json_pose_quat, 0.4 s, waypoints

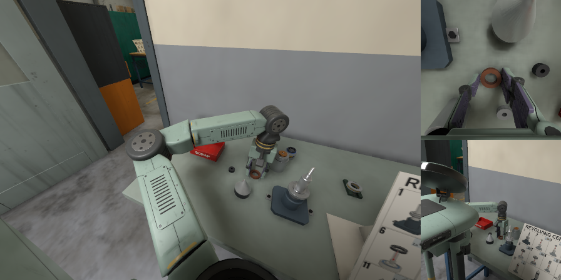R 646 21 21, 0 0 -100, 0 100 0, 44. Base. Camera 234 36 481, 71 33 -62, 42 -91 0
{"arm": {"position": [0.646, 0.021, 0.021], "rotation": [0.000, -0.001, -1.000, 0.000], "gripper": 0.044}, "base": [0.000, 0.000, 0.000]}

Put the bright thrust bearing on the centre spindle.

{"arm": {"position": [0.646, 0.020, 0.029], "gripper": 0.051}}
